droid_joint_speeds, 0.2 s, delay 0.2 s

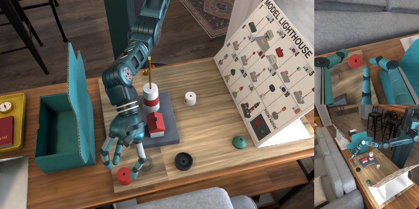R joints 88 69 39 34 -65 87, 133 -751 81, -14 -62 -77, -97 22 0, 47, tips 0 -59 153, 15 9 153, -15 9 153. Torso joints 429. Base. Camera 343 -1026 792, -18 57 -80, 96 29 -1

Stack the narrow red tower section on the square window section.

[0.00, -0.08, -0.11, 0.06, 0.17, -0.13, 0.68, 0.000, 0.000, 0.000, 0.000, 0.000, 0.000, 0.000, 0.000, 0.000, 0.000, 0.000, 0.000, 0.00]
